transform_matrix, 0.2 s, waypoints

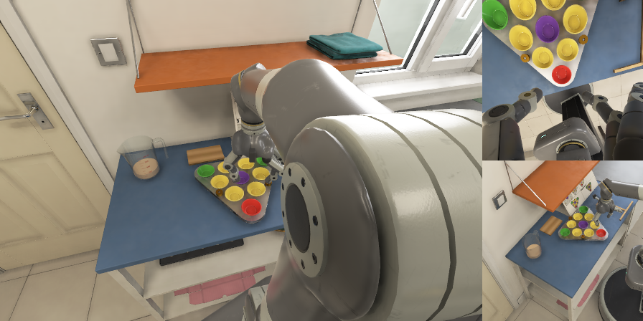R 382 -150 941, -1 -3 -100, -58 -81 3, 74, tips 0 -50 176, 30 123 158, 0 47 178, -30 124 157. Base. Head -31 42. Camera 12 114 1420, 63 -38 -67, -52 -86 0
matrix: 0.814 -0.581 -0.010 0.382 -0.581 -0.813 -0.026 -0.150 0.007 0.027 -1.000 0.941; gripper: 0.074; thumb: 0.000 -0.050 0.176; index: 0.030 0.123 0.158; middle: 0.000 0.047 0.178; ring: -0.030 0.124 0.157
base: 0.000 0.000 0.000
head: -0.542 0.737

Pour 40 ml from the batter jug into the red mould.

matrix: 0.812 -0.583 -0.008 0.382 -0.583 -0.812 -0.028 -0.150 0.009 0.027 -1.000 0.942; gripper: 0.076; thumb: 0.000 -0.052 0.177; index: 0.030 0.124 0.158; middle: 0.000 0.050 0.179; ring: -0.030 0.123 0.158
head: -0.540 0.737
